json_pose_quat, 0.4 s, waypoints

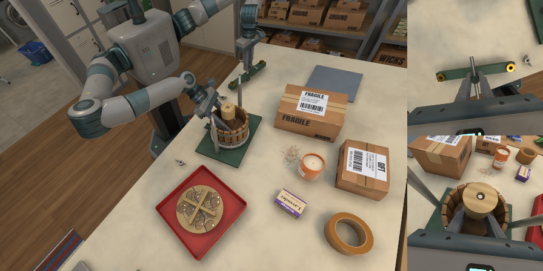R 635 -37 76, 58 27 -77, 43 -90 0, 52. L 447 316 84, 0 0 -100, -5 -100 0, 21. Base. Camera 1027 -435 731, -52 34 -78, 68 71 -14
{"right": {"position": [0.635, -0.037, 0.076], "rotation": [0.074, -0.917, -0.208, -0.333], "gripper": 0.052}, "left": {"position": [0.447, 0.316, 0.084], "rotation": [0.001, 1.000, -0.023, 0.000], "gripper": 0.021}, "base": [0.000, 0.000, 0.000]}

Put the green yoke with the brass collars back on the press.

{"right": {"position": [0.592, -0.057, 0.135]}, "left": {"position": [0.449, 0.309, 0.138], "rotation": [0.001, 1.000, -0.011, 0.001], "gripper": 0.001}}
